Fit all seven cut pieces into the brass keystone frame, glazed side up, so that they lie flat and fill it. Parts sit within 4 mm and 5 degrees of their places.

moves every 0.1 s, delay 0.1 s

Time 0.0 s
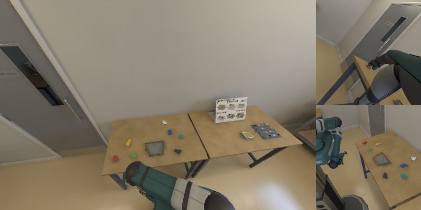C542 R481740279456588518423452543096t515488623i521606624m504606625e473643287 E507542

hold
E499510
E497535
E495565
E494585
E494584
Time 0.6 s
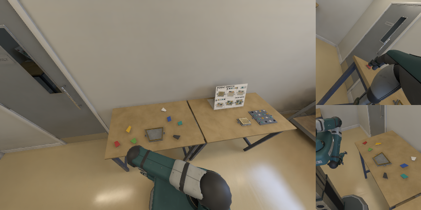C551 R480736281455588518423452542096t515488623i521606624m504606625e472639289 E506551

E495560
hold
hold
hold
hold
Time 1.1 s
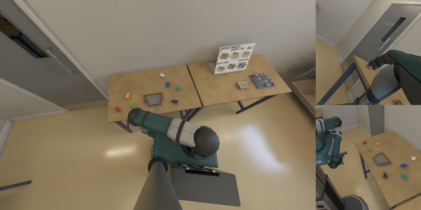C566 R479731285455588517422452541096t515488623i521606624m504606625e471634293 E505566

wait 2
R494500506500501500500
R485500513500502499500
R472501522499503499500
R462502529499504499500
R455501532499503498500
